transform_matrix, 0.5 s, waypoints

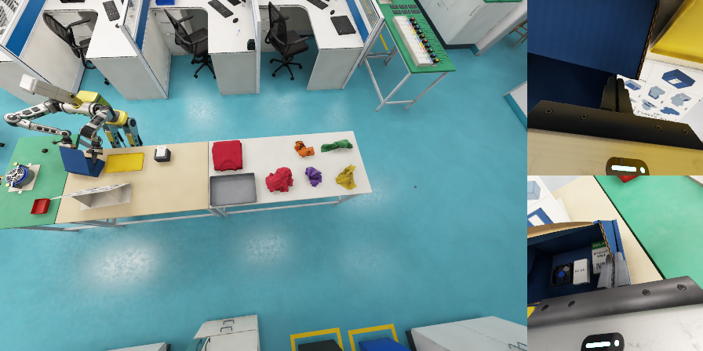R 450 -108 112, 81 -2 -58, -4 -100 -3, 2. L 463 111 97, 93 0 -37, -1 100 -3, 2. Base. Camera 942 1683 1682, -34 -1 -94, -13 99 4
right matrix: 0.582 -0.038 0.812 0.450 -0.043 -0.999 -0.016 -0.108 0.812 -0.026 -0.583 0.112; gripper: 0.002
left matrix: -0.372 -0.007 0.928 0.463 -0.029 1.000 -0.004 0.111 -0.928 -0.028 -0.372 0.097; gripper: 0.002
base: 0.000 0.000 0.000

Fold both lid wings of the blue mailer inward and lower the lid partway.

right matrix: 0.588 -0.031 0.808 0.452 -0.040 -0.999 -0.009 -0.108 0.808 -0.027 -0.589 0.112; gripper: 0.000
left matrix: -0.382 -0.006 0.924 0.464 -0.024 1.000 -0.003 0.111 -0.924 -0.024 -0.382 0.097; gripper: 0.000
